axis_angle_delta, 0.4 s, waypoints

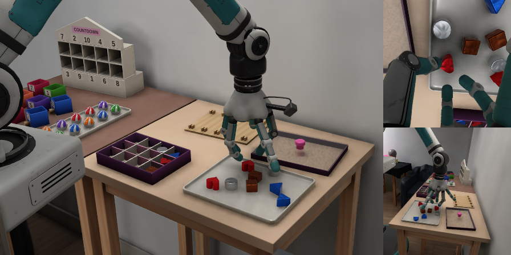R 527 -267 53, 0 0 -100, -54 84 0, 37, tips 0 -26 147, 112 -36 129, 16 22 147, -15 21 147, -110 -35 132. Camera -480 -670 613, 80 43 -42, 46 -89 -4

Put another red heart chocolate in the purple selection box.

position: 0.0 0.0 -1.9; rotation: 0.03 0.08 1.00 1.7; gripper: 3.6; thumb: 0.0 0.1 0.0; index: 0.0 0.0 0.0; middle: -0.1 -0.1 0.0; ring: 0.0 -0.1 0.0; little: -0.4 -0.1 -0.4
